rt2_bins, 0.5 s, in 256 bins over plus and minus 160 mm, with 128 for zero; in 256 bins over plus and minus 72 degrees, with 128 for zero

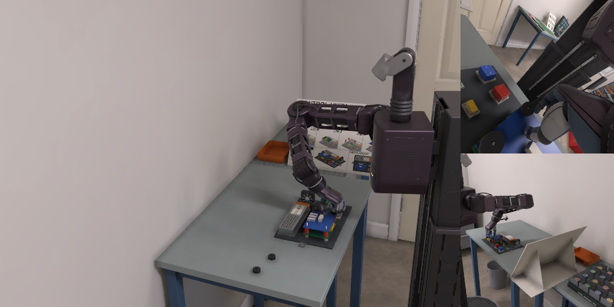R 243 -47 63, 0 0 -100, -100 1 0, 16, tips 12 19 104, 13 58 105, 6 37 62, -8 34 55, -18 33 49. Base. Camera 288 1503 992, 17 -90 -41, -98 -17 -5

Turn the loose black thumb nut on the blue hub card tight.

0 115 107 128 128 128 128 201 128 128 128 128 130 128 128 128 128 128 128 128 128 128 128 128 128 128
